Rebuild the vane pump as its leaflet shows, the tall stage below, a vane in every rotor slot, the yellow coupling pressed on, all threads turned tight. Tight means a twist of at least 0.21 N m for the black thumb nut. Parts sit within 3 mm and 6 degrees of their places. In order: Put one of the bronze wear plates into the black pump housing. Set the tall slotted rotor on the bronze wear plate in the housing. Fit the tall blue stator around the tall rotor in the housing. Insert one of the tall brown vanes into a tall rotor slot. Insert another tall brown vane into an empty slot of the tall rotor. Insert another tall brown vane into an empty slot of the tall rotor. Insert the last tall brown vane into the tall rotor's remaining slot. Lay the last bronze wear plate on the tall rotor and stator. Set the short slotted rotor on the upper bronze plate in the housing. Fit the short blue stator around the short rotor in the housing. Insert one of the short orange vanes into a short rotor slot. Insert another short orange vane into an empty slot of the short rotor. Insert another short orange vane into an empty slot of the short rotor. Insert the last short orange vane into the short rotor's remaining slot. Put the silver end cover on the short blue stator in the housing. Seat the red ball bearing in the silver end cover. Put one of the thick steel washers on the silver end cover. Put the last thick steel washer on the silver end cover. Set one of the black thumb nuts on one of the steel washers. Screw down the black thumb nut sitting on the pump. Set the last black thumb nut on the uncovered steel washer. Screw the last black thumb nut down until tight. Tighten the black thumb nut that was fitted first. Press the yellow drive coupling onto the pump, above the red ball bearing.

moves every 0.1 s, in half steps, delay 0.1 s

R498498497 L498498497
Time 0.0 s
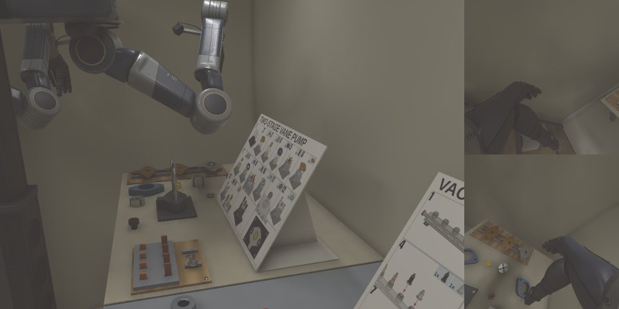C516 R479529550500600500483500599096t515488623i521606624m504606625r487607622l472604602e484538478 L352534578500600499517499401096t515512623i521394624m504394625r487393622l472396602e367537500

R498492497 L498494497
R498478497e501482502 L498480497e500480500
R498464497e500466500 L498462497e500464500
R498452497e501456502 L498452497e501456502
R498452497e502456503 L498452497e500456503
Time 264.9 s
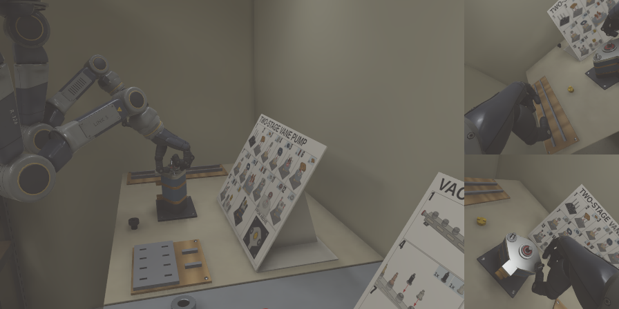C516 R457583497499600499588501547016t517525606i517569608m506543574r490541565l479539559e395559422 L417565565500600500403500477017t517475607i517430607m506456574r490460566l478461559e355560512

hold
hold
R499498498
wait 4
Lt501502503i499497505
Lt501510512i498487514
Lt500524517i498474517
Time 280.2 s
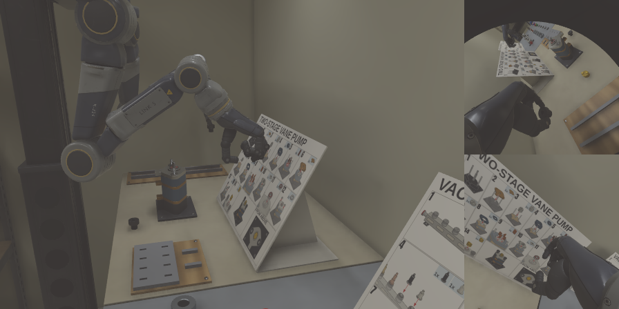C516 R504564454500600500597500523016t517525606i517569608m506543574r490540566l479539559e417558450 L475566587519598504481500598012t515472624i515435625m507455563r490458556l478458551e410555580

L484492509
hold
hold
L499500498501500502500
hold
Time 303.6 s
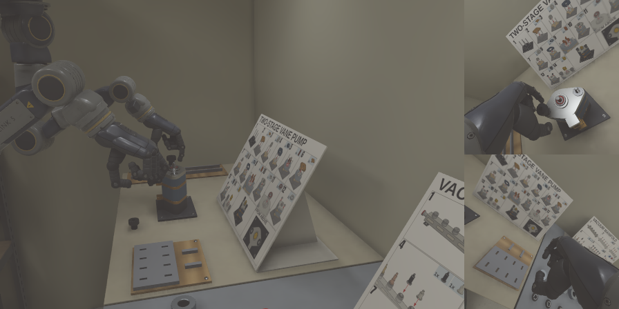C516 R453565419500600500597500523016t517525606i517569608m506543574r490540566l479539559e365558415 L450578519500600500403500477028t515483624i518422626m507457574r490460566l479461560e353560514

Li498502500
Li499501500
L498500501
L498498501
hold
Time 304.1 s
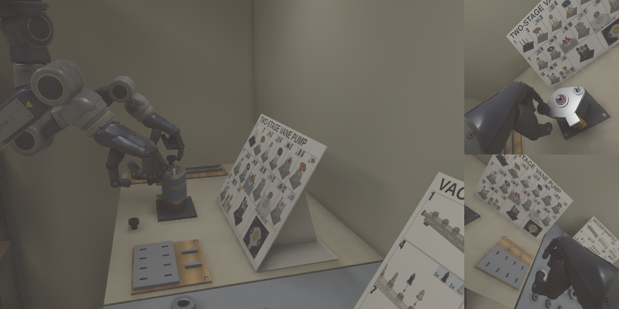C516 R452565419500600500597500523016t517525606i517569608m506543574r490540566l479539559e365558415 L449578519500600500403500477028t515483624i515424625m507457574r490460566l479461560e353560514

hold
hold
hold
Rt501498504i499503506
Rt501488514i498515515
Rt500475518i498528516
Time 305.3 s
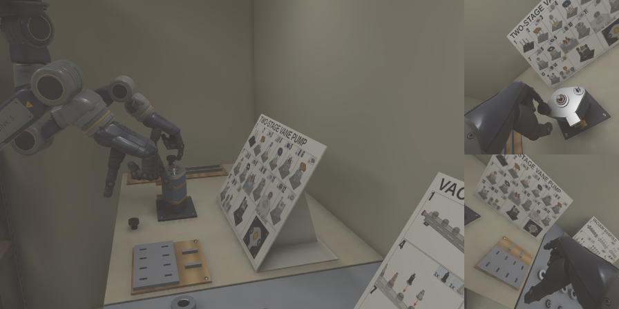C516 R452565419500600500597500523070t515489623i515606624m506543574r490540566l479539559e365558415 L449578520500600500403500477028t515483624i515424625m507457574r490460566l479461560e353560514

R497520535500518500500t500506501 L497460500
R493540566500532500500t500512501i500493501 L492430503500498500500
R492546582500538500500t500513500i500486501 L466442528500488500500
R492544584499538498500t500511500i500486501 L441470555500476500500
R486546581500538497500t500511500i500488500 L428486567498472501500
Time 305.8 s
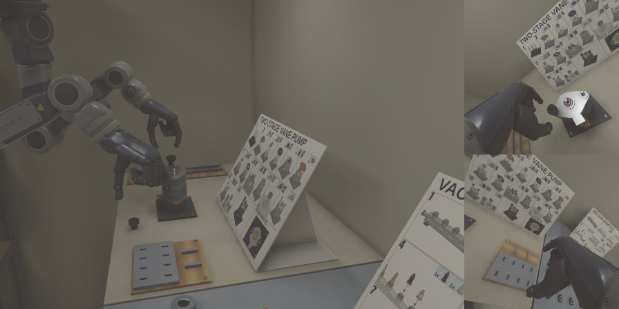C516 R451572431499600500600501502054t515501625i515596625m506543574r490540566l479539559e359556410 L447567522501600500404501473028t515483624i515424625m507457574r490460566l479461560e356560520

R483546576502540499500t500513500i500490500 L425494573500472500500
R478548577500540500500t500512500i500490500 L428498577501480502500e479482413
R474548578500540500500t500502500i500498500 L433498584501492502500e500488444
R467546575500540500500t500507499i501493499m500500498r500500498l500500499 L442498592501506502500e520500487
R462544572500540500500t500502500i500495500m500501500r500501500l500499500 L449500594501520502500e535512529
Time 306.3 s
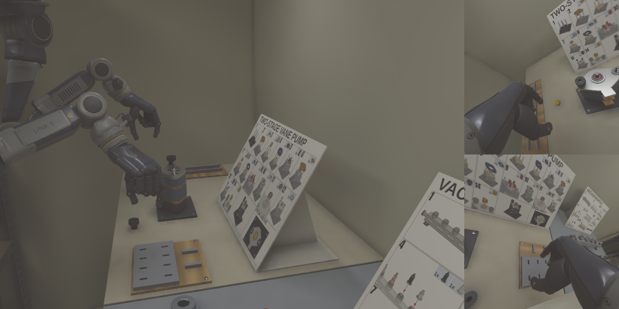C516 R446585454500600500594500466030t515516625i515579626m506543574r490540566l479539559e370559408 L427565543500600500411500454028t515483624i515424625m507457574r490460566l479461560e349557498

R456544571503538500500t500503500i500495500r500500501 L456500597501532502500
R452546569503538500500t500503500i500496500m500500501r500500501 L461496590502536499500
R453544566501538502500t501511498i501489498m500500498r500500498l500501498 L474494555502522499500
R455540560501534502500t500501500i499500500m500499500r500500499l500501500
R471524535501522502500i500503500m500500501r500500501 L498498497
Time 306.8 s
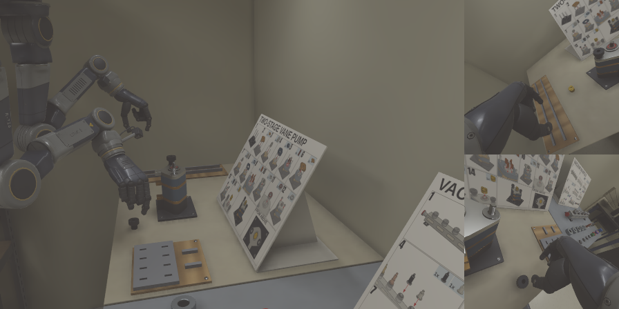C516 R434598474501600500575499434019t515523624i516570625m507544574r490540566l478539559e392560417 L416565566500600500403500477028t515483624i515424625m507457574r490460566l479461560e357560512

R489506508r500500501 L501498494500500500500
Ri500502500 L499498496
Rt500499500
hold
L499500498
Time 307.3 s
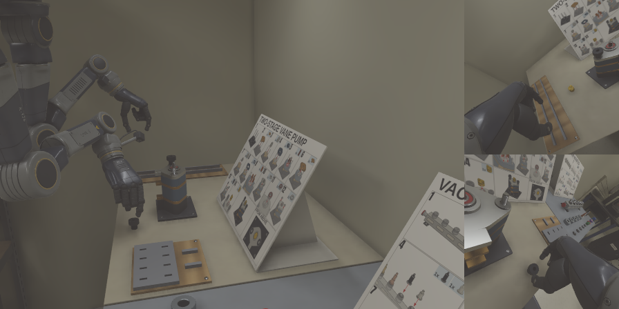C516 R431601478500600500568500427023t515521624i515573625m507544575r490540566l478540559e397559422 L416565566500600500403500477028t515483624i515424625m507457574r490460566l479461560e357560512

hold
hold
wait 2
L498498497
L498498494
hold
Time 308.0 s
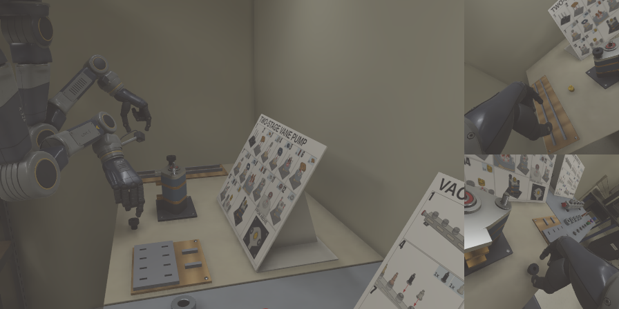C516 R431601478500600500568500427023t515521624i515573625m507544575r490540566l478540559e397559422 L416565566500600500403500477028t515483624i515424625m507457574r490460566l479461560e357560512

R499500498
hold
hold
R498516497
R496534495
R496534495
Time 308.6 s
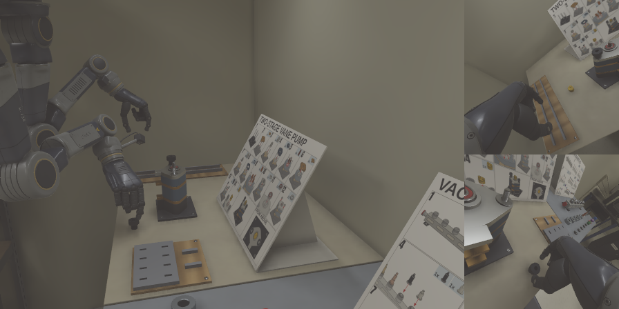C516 R431605478500600500568500427023t515521624i515573625m507544575r490540566l478540559e396559422 L416565566500600500403500477028t515483624i515424625m507457574r490460566l479461560e357560512

R498524497
R499512498
R499504498
hold
Rt500504500i500497500
Rt500512500i500489500
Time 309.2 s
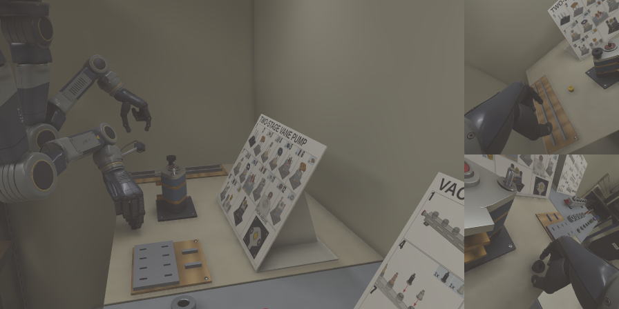C516 R431609478500600500569500427023t515521624i515573625m507544575r490540566l478540559e396559421 L416565566500600500403500477028t515483624i515424625m507457574r490460566l479461560e357560512

Rt500511500i500489500
Rt500503499i500497499m500500499
Rt501506498i501494498m500500498r500500498l501500499
Rt501512496i502489496m500500497r500500497l501500497
Rt501513497i502488497m500500497r500500497
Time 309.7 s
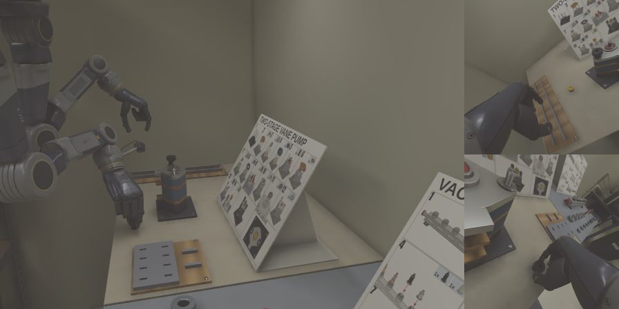C516 R431609478500600500569500427012t515528624i515566625m507544574r490540565l478540559e396559421 L416565566500600500403500477028t515483624i515424625m507457574r490460566l479461560e357560512

Rt501513497i502488497m500500497r500500497l501500497
Rm500500497r500500497
Rm500500497r500500497l500500498
Rm500500497r500500497l500500498
R499496498
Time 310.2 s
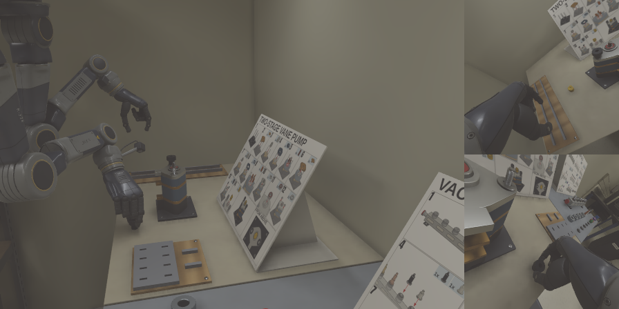C516 R431609478500600500569500427011t515529624i516566625m507544569r490540561l479540555e396559421 L416565566500600500403500477028t515483624i515424625m507457574r490460566l479461560e357560512

R499478498m500500497r500501497l500501498
R500458500
R506442505500492500500m500500497l500501498
R516436511500482500500
R522444516500472500500m500501498r499501499l500501499
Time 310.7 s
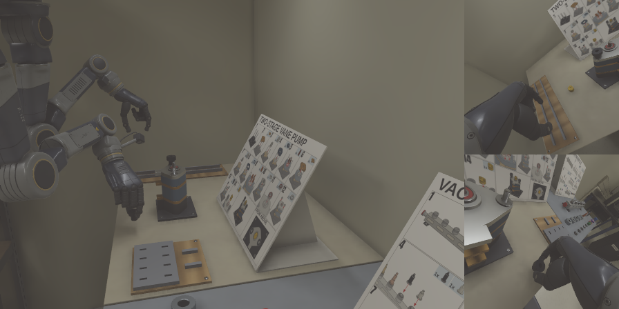C516 R431601478500600500570500429011t515529624i516566625m507544565r490541557l478541552e397559422 L416565565500600500403500477028t515483624i515424625m507457574r490460566l479461560e357560512

R529454521500464500500
R540452530500452500500
R548444536500444500500t502512497r500502499
R551440537502440499500
R551440537502440499500
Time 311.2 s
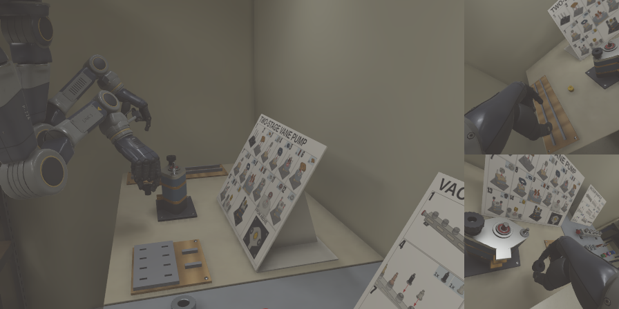C516 R441586486499600500592501462011t515529624i516566625m507545563r490542556l478542551e401558423 L416565565500600500403500477028t515483624i515424625m507457574r490460566l479461560e357560512

R548440536500440500500
R547444535500442500500
R539468528502452499500
R527492519502466499500e518494491
R513502510502482499500
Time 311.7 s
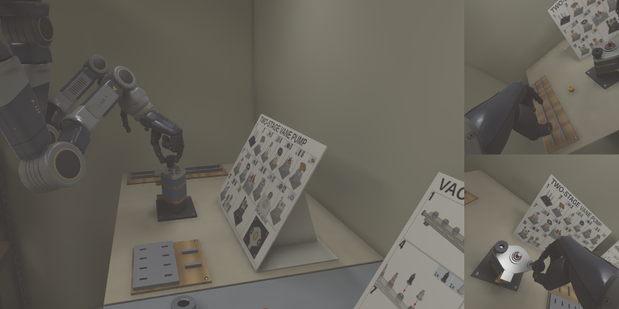C516 R455572496499600500599501515011t516529624i516566625m507545563r490543556l478542551e410555424 L416565566500600500403500477028t515483624i515424625m507457574r490460566l479461560e357560512

hold
hold
hold
hold
hold
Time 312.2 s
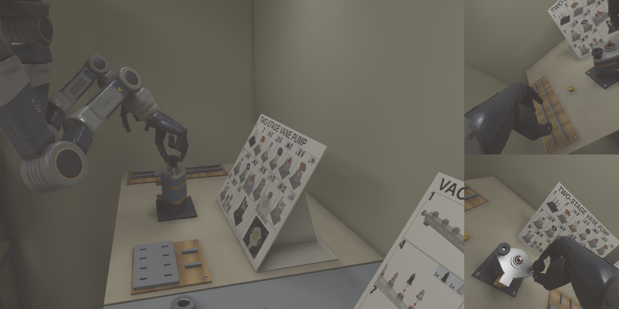C516 R457572497500600500597500523011t516529624i516566625m507545563r490543556l478542551e411555423 L416565565500600500403500477028t515483624i515424625m507457574r490460566l479461560e357560511

R496502495
R495506494
R495508496
R496508498
R498508497
R499508498
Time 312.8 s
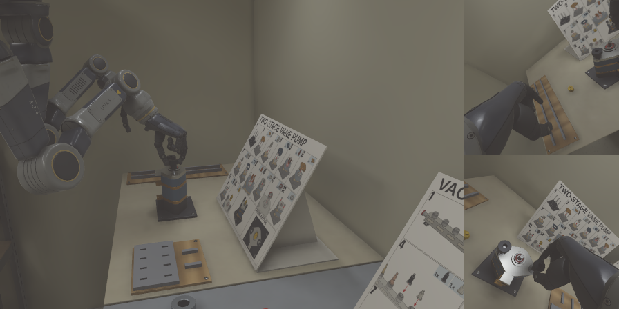C516 R456574497500600500597500523011t516529624i516566625m507545563r490543556l478542551e409555422 L416565565500600500403500477028t515483624i515424625m507457574r490460566l479461560e357560512

R499508498
R499508498
hold
R497500500
hold
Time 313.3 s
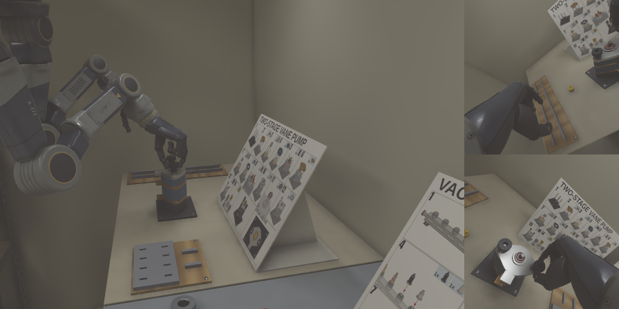C516 R456576497500600500597500523011t515529624i516566625m507545563r490543556l478542551e408556421 L416565565500600500403500477028t515483624i515424625m507457574r490460566l479461560e357560512

hold
Rt501506499i501494499
R497502500t500501500i500500501
Rt500499500i500501500
Rt500497500i500502500
Ri500502499
hold
Rt500498500m500500501
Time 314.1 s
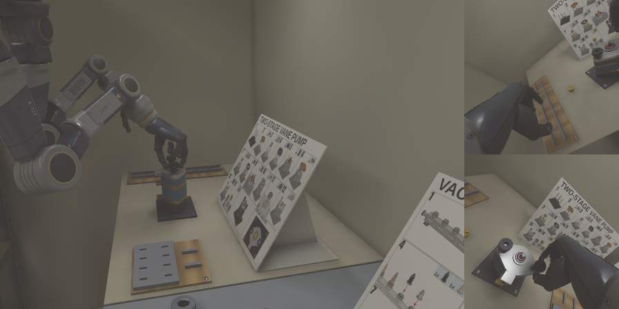C516 R456577497500600500597500523015t515526624i516569625m507545563r490543556l478542551e408556421 L416565566500600500403500477028t515483624i515424625m507457574r490460566l479461560e357560512

Rt500498500m500499505r500499502l500500503
Rt500492500i499506500m500498507r500498506l501498505
Rm500499507r500498504l500499503
Ri500505500m500500506r500499506l501498505
Rr500499505
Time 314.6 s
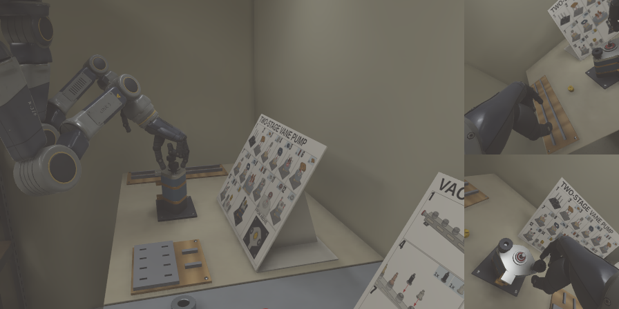C516 R456577497500600500597500523025t515519624i515575625m507543570r490541560l478540555e408556421 L416565566500600500403500477028t515483624i515424625m507457574r490460566l479461560e357560512

R496498498m499500503
Rr500500502l500500502
Rm500500501r500500501
R496500498r500500501
R493502498
R490502497
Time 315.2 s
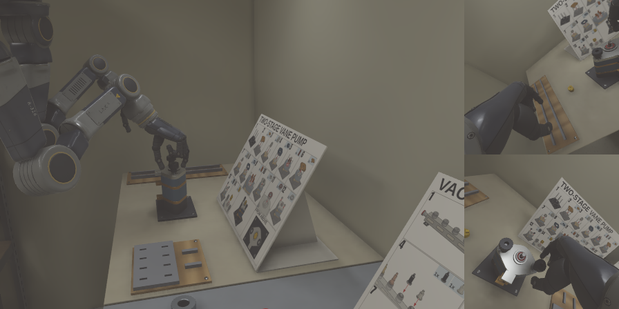C516 R456577497500600500597500523027t515518624i515576625m506543574r490540566l478539560e408556421 L416565565500600500403500477028t515483624i515424625m507457574r490460566l479461560e357560512

hold
hold
hold
R487500487
R476500475
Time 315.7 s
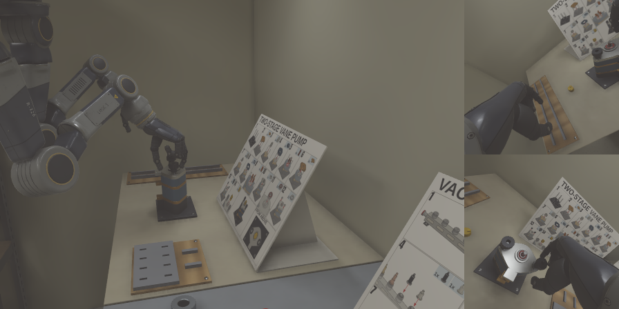C516 R455577497500600500597500523027t515518624i515576625m506543574r490540566l478539560e407556421 L416565565500600500403500477028t515483624i515424625m507457574r490460566l479461560e357560512

R475500477
R475502481
R470502487i500491500
R469500496i501489500
R469500506i502487500
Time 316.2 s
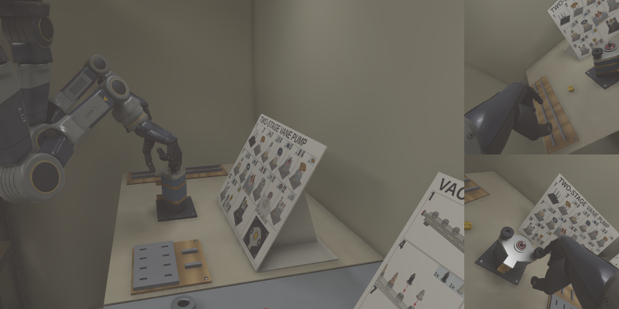C516 R450577491500600500598500522031t515518624i513584625m506543574r490540566l478539560e400558417 L416565565500600500403500477028t515483624i515424625m507457574r490460566l479461560e357560511

R472500516i503487500
R477502525
R489502526i502498500
R500504523
R511500517i500504501
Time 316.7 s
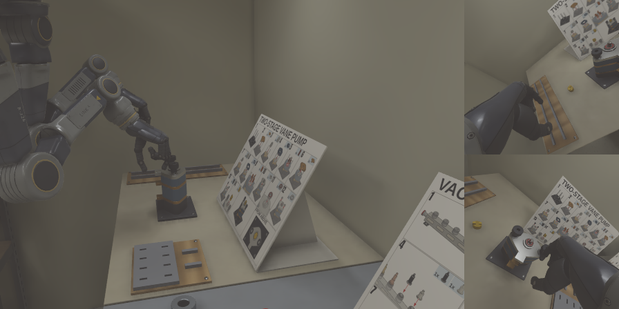C516 R444577495500600500597500522024t515518624i516569625m507543574r490540566l478539560e401558419 L416565565500600500403500477028t515483624i515424625m507457574r490460566l479461560e357560512

R520498513i500507501
R523498507500500500500i499509501
R527500499i499510501
R527500489i498511500
R524500482i498510500
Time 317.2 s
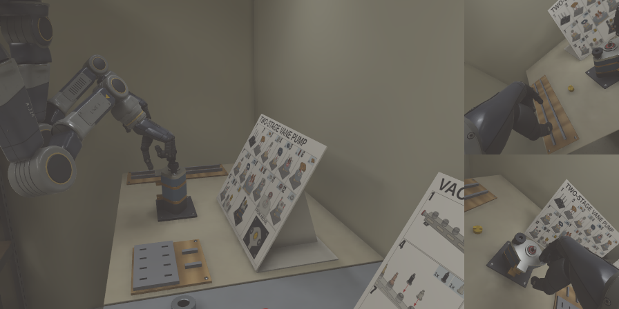C516 R448577499500600500597500524025t515518624i517571625m506543574r490540566l478539560e406556422 L416565566500600500403500477028t515483624i515424625m507457574r490460566l479461560e357560512

R521500474i497511500
R511500469
R498498471i497500500
R487496477i498497500
R479498483i499494500
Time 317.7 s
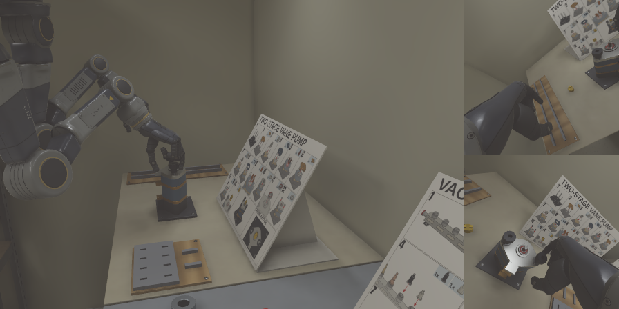C516 R452578494500600500597500523031t515518624i514585625m506543574r490540566l478539560e403557419 L417565565500600500403500477028t515483624i515424625m507457574r490460566l479461560e357560511

R476500491i500493500
R473500498i501491500
R472500506i502489499
R473500513i503487499
R479500521i502489499
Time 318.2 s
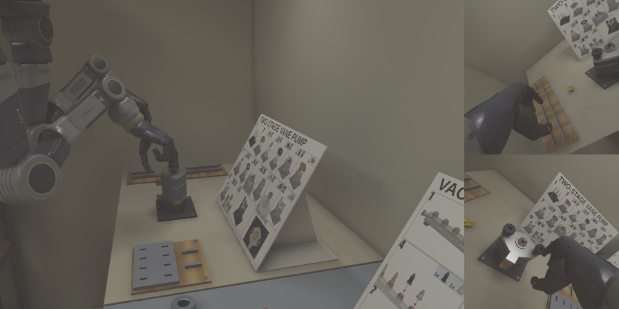C516 R447577491500600500598500521030t515518624i513582625m506543574r490540566l478539560e399558417 L417565565500600500403500477028t515483624i515424625m507457574r490460566l479461560e357560511

R486500528i502494500
R499502526
R510502523i501501501
R518502514i501504501
R523502507i500507501
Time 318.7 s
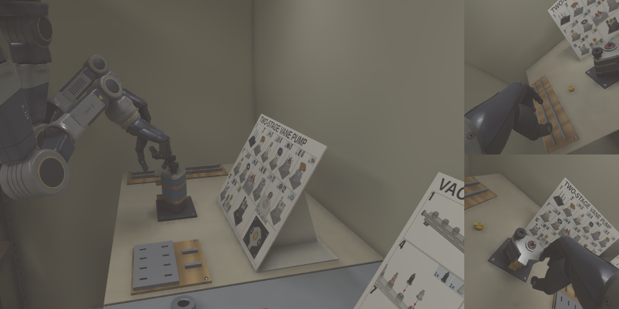C516 R445577497500600500597500523023t515518624i516568624m507543574r490540566l478539560e403557420 L416565566500600500403500477028t515483624i515424625m507457574r490460566l479461560e357560512

R527502499i499509501
R527500492i499511501e513496497
R522500483i498510501e507498492
R521500474i497511501
R513500467i498509500
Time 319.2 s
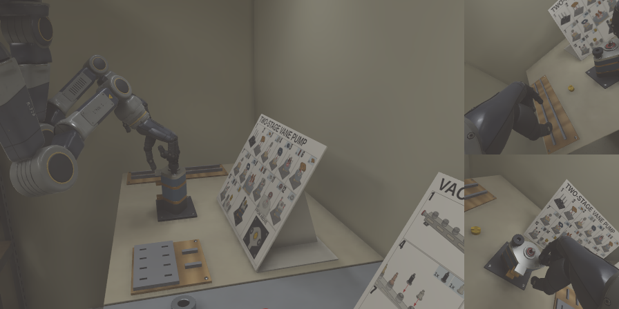C516 R450577499500600500597500524026t515518624i518574625m506543574r490540566l478539560e406556421 L416565566500600500403500477028t515483624i515424625m507457574r490460566l479461560e357560512

R500500467i497501500
R488498474i498497500
R479498483i498495500
R476500491i499492499
R474500499i501491499
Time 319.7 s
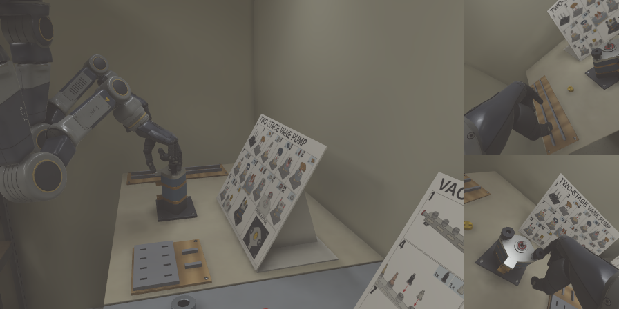C516 R450577492500600500597500523032t515518624i513585626m506543574r490540566l478539560e401558417 L416565565500600500403500477028t515483624i515424625m507457574r490460566l479461560e357560511

R473500508i502489499
R474500515i502488500
R479500521i502490500
R486500528i502494500
R501502527i502498500
